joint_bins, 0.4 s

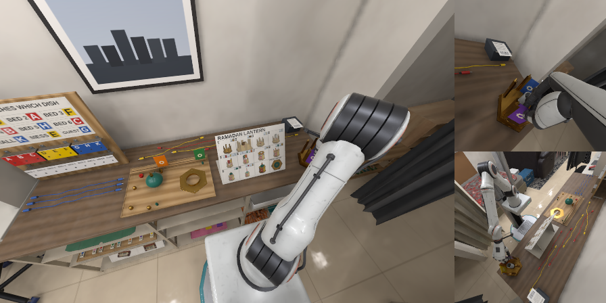R joints 55 25 106 -6 10 2, 457 -534 925, 3 -3 -100, 55 -83 4, 0, tips 22 56 176, 33 74 178, 9 75 177, -15 61 80, -31 59 72. Torso joints 531. Base. Head -15 48. Camera 17 134 1597, 65 -17 -74, -26 -97 0

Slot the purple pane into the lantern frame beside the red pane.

128 131 129 127 124 131 1 125 109 135 130 140 133 129 136 132 128 128 128 128 128 128 128 128 128 128 128 128
